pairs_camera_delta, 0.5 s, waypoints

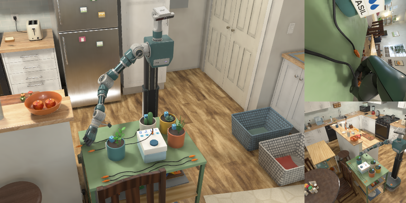R -463 303 2057, -58 72 37, 13 54 -83, 0, tips 18 38 107, 19 52 108, 7 45 64, -11 43 56, -22 42 51. Base. Camera 1374, 2 -84 -54

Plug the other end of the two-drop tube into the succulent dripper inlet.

position x=+0 y=+0 z=+0 grip=+9 thumb thumb_x=-1 thumb_y=-9 thumb_z=+1 index index_x=-2 index_y=+13 index_z=+0 middle middle_x=+0 middle_y=-1 middle_z=+10 ring ring_x=+0 ring_y=-2 ring_z=+5 little little_x=+1 little_y=-2 little_z=+8 | base forward=+0 left=+0 turn_left=+0.0
